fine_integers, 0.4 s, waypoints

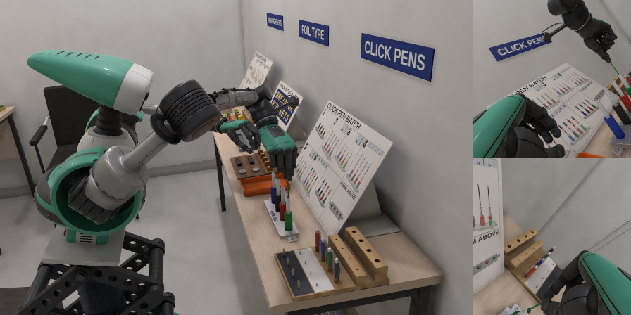R 541 -122 980, 2 -9 -100, 26 -96 10, 0, tips 15 40 124, 16 54 126, 6 44 69, -10 41 61, -21 40 55. L 503 195 939, 44 -52 -74, -56 49 -67, 8, tips 15 -35 125, 21 -58 125, 4 -59 126, -12 -59 122, -28 -61 110. Base. Camera 301 -1034 1446, 11 91 -40, 98 -16 -8
54093,-12215,98033,30199,3949,177,0,1533,3965,12421,1623,5407,12577,617,4363,6939,-1021,4122,6142,-2120,4022,5525,50276,19500,93905,-10892,25199,-10242,831,1538,-3521,12458,2099,-5847,12531,410,-5856,12555,-1246,-5909,12178,-2762,-6092,10952,0,0,0

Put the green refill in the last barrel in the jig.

54010,-12187,95064,30212,3956,187,0,1578,4270,12334,1676,5009,12477,614,4362,6927,-1034,4137,6125,-2072,4022,5511,50259,19510,93917,-10890,25196,-10246,827,1528,-3479,12460,2100,-5795,12593,407,-5886,12554,-1247,-5903,12180,-2756,-6088,10953,4,-1,-1
